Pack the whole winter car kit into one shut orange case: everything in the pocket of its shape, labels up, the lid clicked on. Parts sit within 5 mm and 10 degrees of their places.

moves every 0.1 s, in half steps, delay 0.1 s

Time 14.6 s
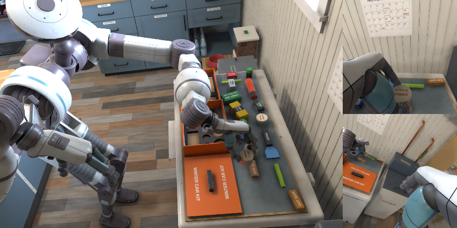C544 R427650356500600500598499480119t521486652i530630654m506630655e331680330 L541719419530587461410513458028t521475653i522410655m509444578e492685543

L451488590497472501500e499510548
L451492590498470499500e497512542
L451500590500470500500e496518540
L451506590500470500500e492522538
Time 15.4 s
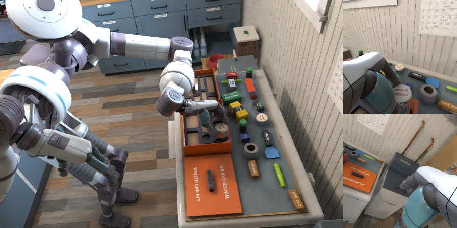C544 R427650356500600499598500480119t521486652i530630654m506630655e331680330 L523723453545585471431512429028t521475653i522410655m509444578e489693561

L498556506e495518502
L500550500e494522499
L500532500e496514500
hold
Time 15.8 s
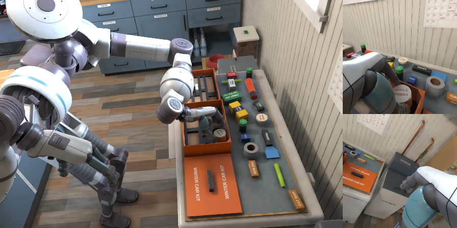C544 R427650356500600499598500480119t521486652i530630654m506630655e331680330 L523733453544585472432512428028t521475653i522410655m509444578e488696561

hold
hold
hold
L498516499498498499500
L496528500496498500500
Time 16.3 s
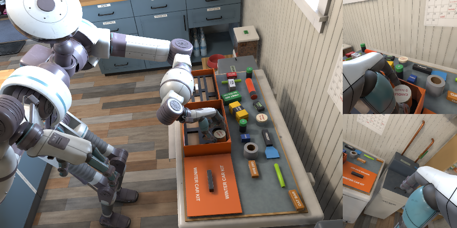C544 R427650356500600499598500480119t521486652i530630654m506630655e331680330 L523733453544585472432512428028t521475653i522410655m509444578e488697561

L496526500497500501500
L498512499
L497506501
L496502505
